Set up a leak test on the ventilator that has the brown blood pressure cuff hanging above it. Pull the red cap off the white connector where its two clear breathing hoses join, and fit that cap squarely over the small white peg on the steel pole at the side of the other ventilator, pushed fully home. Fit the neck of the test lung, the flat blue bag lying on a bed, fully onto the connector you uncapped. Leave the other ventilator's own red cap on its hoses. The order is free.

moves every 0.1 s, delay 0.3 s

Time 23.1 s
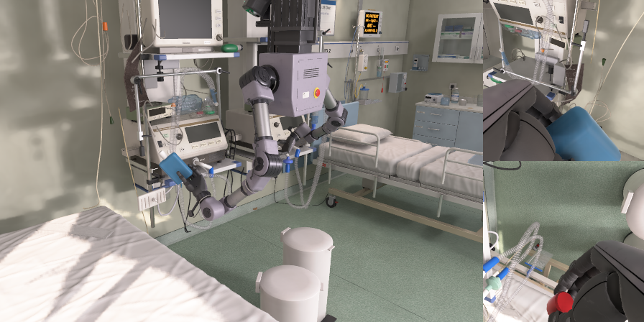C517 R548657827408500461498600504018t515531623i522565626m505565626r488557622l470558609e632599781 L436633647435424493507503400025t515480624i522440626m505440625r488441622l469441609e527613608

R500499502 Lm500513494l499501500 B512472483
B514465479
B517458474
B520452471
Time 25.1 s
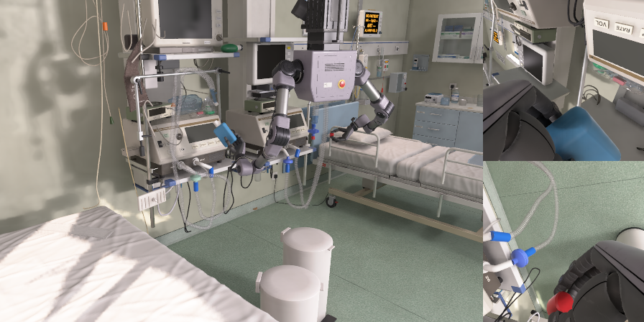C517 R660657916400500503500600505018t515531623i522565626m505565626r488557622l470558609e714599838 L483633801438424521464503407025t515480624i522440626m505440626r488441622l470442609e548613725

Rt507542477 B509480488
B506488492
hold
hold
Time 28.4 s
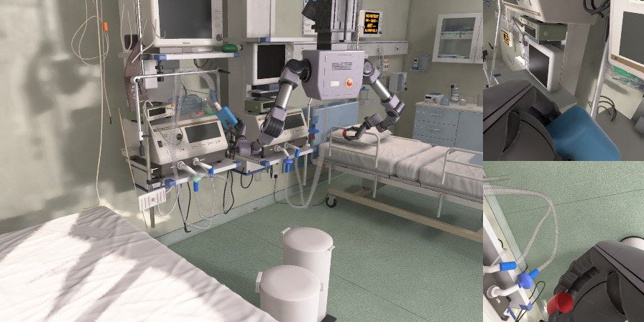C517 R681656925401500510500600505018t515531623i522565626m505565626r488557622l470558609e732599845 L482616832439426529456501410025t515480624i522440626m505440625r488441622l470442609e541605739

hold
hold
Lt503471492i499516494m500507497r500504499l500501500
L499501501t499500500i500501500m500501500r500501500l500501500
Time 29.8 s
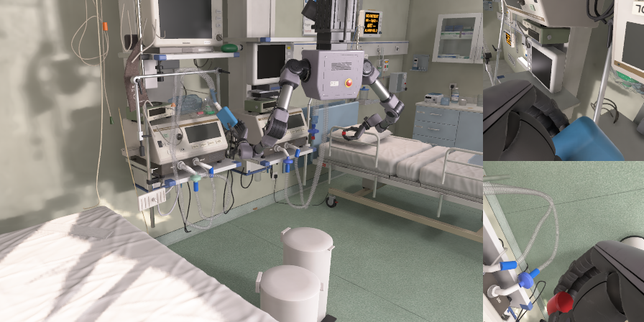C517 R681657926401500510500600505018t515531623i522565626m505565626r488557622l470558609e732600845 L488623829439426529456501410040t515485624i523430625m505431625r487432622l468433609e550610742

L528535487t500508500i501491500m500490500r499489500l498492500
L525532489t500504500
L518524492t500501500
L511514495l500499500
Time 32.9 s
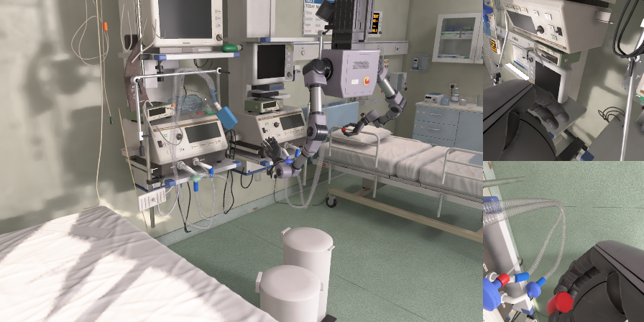C517 R688657961401499490499600505018t515531623i522565626m505565626r488557622l470558609e756600897 L539648824435426517474501403066t515494624i524413626m505413625r486413621l463412609e612618770

Rt507541478i497469486m500480491 B517431547
B518429548
B518429548
B518429548
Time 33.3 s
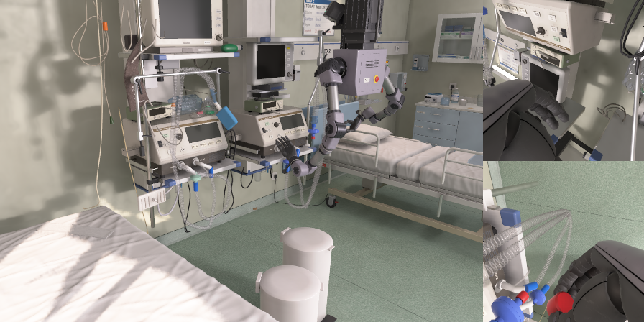C517 R689657984402500478498600505018t515531623i522565626m505565626r488557622l470558609e763600923 L558648829433426509486501401066t515494624i524413626m505413625r486413621l463412609e633618783

B518430548
B518430548
B517433546
B516435545
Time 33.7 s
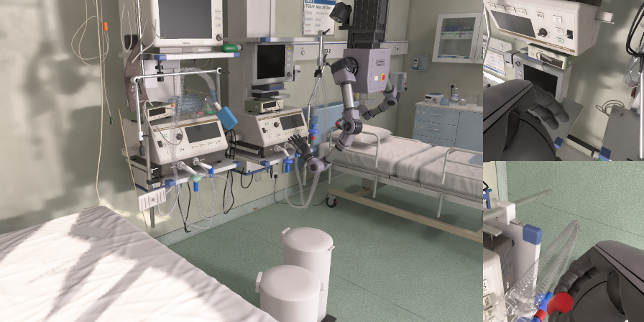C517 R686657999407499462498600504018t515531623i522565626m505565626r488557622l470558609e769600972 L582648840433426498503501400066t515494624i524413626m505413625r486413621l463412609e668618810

B516437543
B515440540
B514443539
B513446537
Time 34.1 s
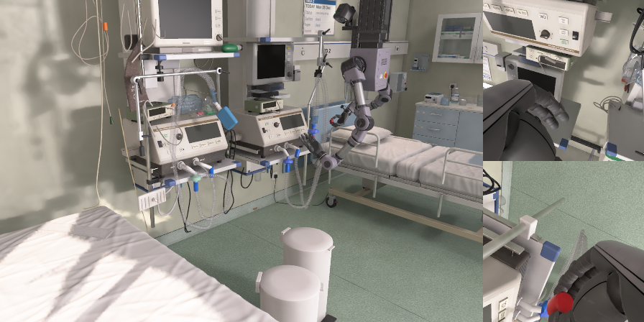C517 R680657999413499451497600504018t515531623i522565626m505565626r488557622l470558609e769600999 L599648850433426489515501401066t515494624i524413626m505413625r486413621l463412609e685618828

B512451534
B510455530
B509461526
B508467522
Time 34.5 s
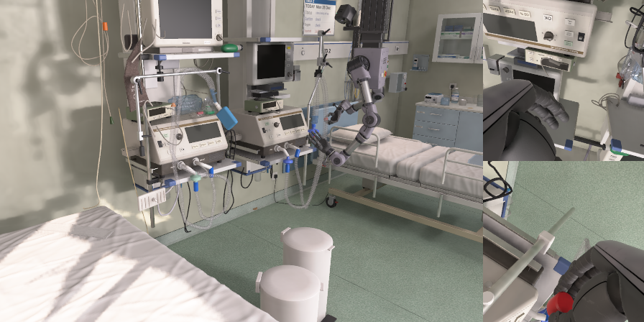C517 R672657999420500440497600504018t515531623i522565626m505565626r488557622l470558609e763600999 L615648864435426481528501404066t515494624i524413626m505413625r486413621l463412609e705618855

B506472519
B505478515
B503484511
B502490507
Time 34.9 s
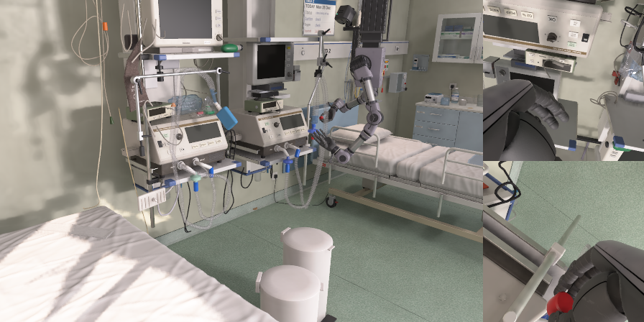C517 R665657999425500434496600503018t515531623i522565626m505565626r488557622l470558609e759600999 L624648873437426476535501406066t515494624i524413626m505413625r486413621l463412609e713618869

hold
hold
hold
hold
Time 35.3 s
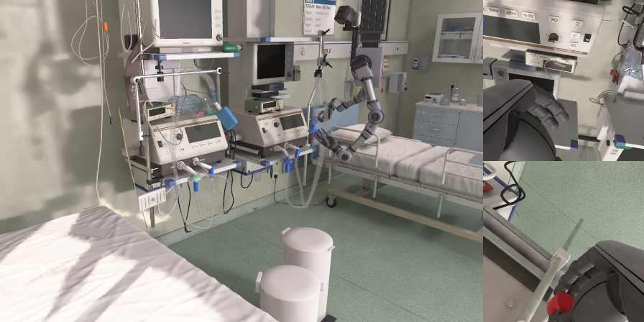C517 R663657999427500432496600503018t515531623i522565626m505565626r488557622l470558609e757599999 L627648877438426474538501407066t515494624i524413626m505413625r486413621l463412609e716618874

hold
R494500496
R487500490501500499500
R477499481
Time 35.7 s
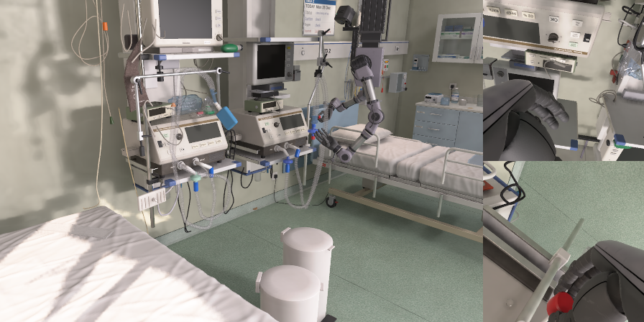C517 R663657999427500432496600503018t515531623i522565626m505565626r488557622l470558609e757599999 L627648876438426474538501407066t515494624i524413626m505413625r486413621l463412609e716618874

R469499474502501498500
R466499473
R470499475
R478499481501500499500
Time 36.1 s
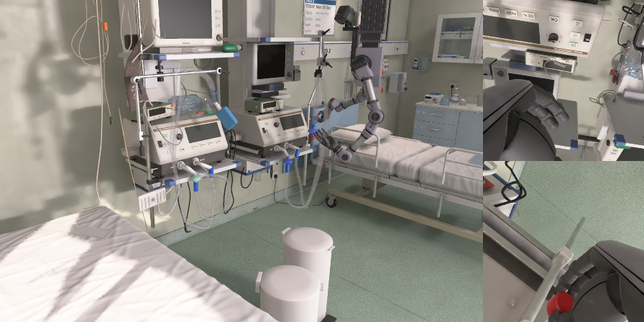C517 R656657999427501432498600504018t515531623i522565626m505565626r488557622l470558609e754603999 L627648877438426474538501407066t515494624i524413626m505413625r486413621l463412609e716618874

R484499486
R489500490
R492500492
R494500494
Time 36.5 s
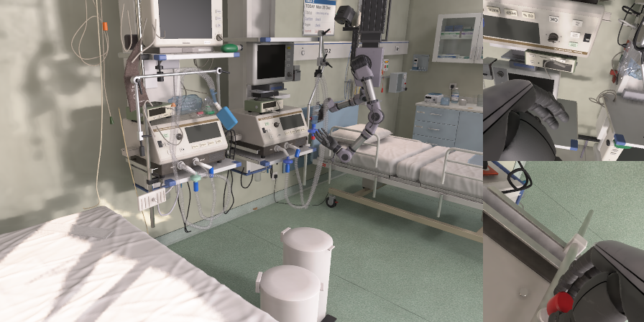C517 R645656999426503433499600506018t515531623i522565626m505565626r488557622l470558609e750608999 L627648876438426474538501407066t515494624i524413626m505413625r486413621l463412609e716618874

R492500492
R490500490
R488500488t507544475i498471488m500484494
R488500488
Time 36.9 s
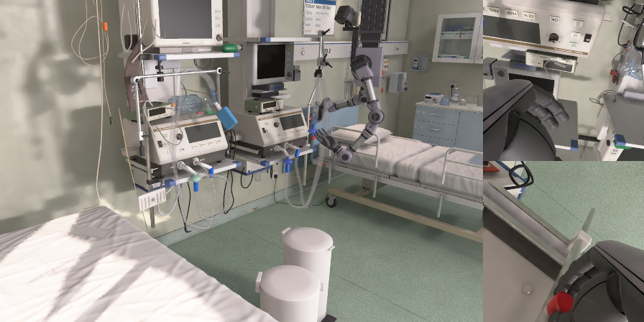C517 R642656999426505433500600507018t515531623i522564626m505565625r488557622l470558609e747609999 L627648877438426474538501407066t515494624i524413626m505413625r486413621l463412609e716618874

R488500487
hold
hold
R487501487
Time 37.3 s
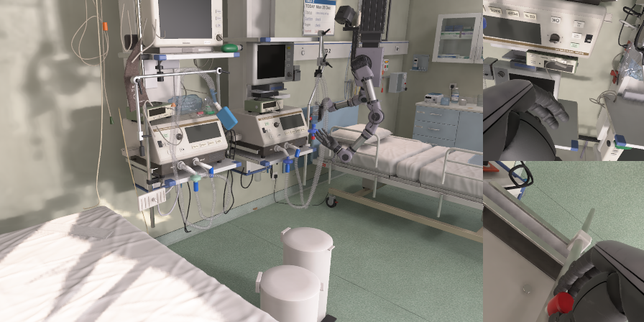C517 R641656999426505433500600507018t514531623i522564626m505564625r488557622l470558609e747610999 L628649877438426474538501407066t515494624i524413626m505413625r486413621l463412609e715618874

hold
R488500487
R490500489
R492501491
R495501494
R498500497
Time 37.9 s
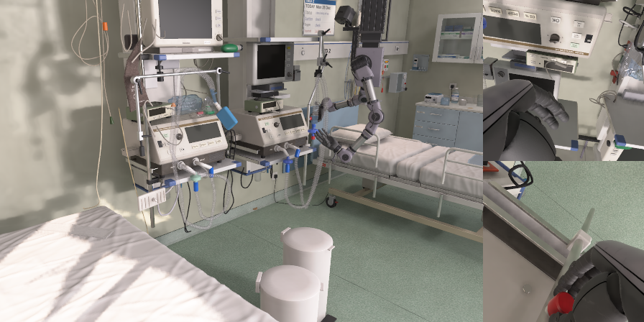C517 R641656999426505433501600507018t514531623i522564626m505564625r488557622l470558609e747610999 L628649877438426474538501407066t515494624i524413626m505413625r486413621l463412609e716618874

R500501499
R501501500
R501501501
hold
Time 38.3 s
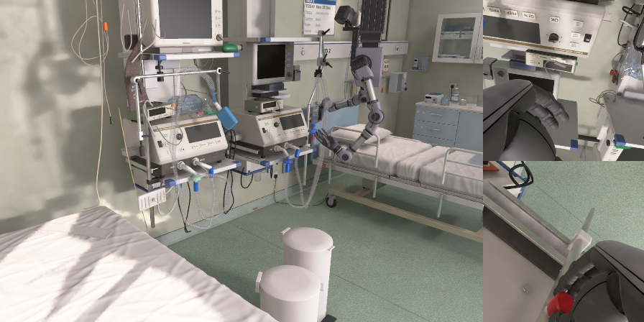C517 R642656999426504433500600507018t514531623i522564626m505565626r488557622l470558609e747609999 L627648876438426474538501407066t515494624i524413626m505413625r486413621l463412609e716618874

hold
R501501500t503525491i499485495m500491497
R500501499t500501500i500499500m500499500
Rt500499500i500501500m500501500r500501500l500501500
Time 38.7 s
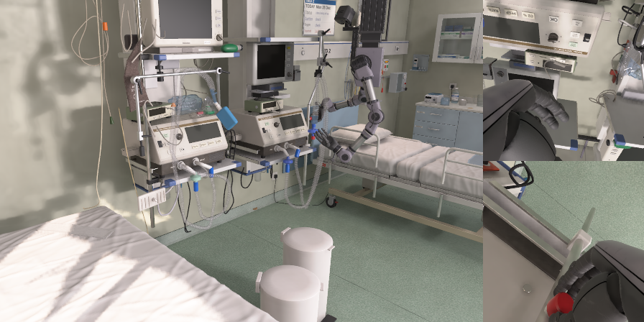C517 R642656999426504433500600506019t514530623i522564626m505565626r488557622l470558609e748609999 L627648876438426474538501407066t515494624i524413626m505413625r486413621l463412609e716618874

hold
R502500502t500501499i500501499m500501499r500502500l500502500
R506500505t500500499i500501500m500501500r500502500l500502500
R513500511t500497500i500505500m500505500r500505500l499505500
R518500517t500493500i501507499m500507499r499510500l498511500
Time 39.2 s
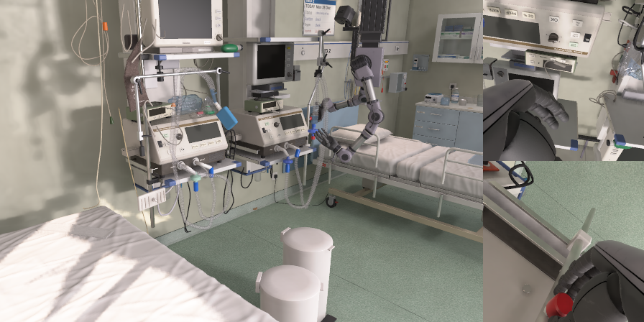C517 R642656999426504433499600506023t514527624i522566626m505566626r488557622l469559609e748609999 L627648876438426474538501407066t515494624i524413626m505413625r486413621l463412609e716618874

R523500521t501490500i501508499m500509499r499514500l498511500
R526500524t501490501i501508500m500509500r499514500l498512500
R528500526t500491501i501509500m500510500r499513500l498512500
R527500525t500491501i501510500m500511500r499513500l498510500
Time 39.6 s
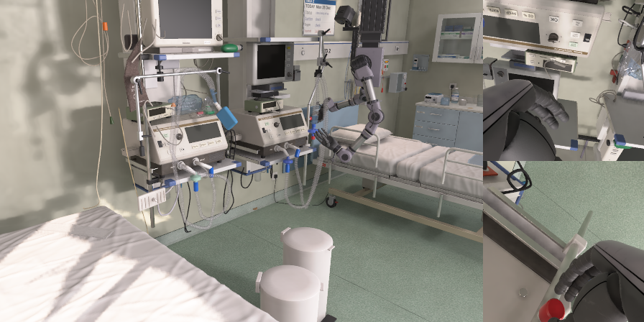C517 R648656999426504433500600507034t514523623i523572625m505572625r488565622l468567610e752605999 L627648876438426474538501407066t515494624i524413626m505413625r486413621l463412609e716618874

R521500520t500490500i501510500m500511500r499512500l498511500
R514500513t500492500i501507500m500507500r499509500l498508500
R507500506m500502500
Rl500502499
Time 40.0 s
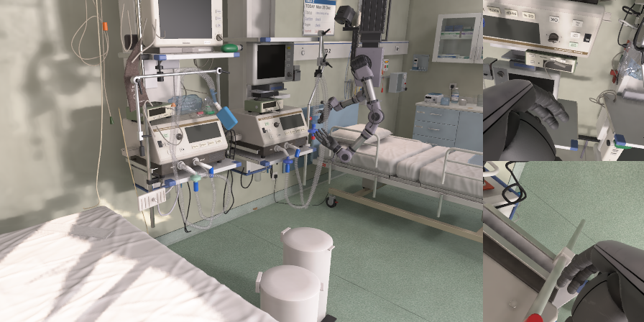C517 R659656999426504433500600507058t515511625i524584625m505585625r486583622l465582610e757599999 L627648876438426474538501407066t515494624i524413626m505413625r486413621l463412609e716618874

hold
R499500500
hold
hold
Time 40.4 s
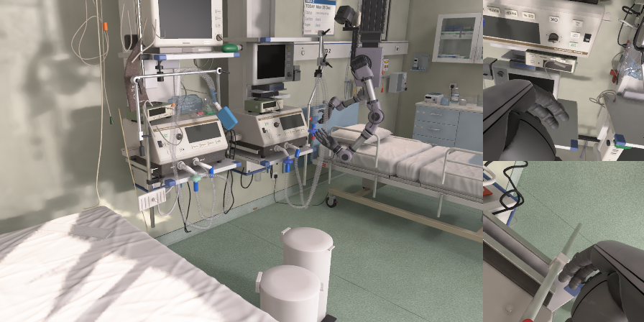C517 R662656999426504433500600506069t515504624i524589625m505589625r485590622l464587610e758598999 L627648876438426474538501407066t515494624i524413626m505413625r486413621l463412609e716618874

hold
hold
hold
hold
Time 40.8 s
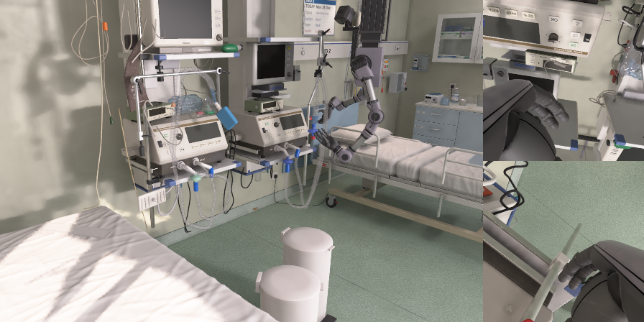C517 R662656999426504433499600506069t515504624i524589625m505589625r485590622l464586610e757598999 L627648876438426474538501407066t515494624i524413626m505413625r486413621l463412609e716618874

hold
hold
hold
hold
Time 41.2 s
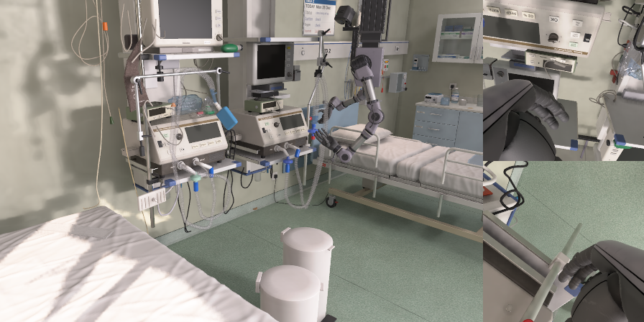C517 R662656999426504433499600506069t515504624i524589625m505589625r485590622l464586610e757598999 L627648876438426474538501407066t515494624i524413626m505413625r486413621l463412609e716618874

done
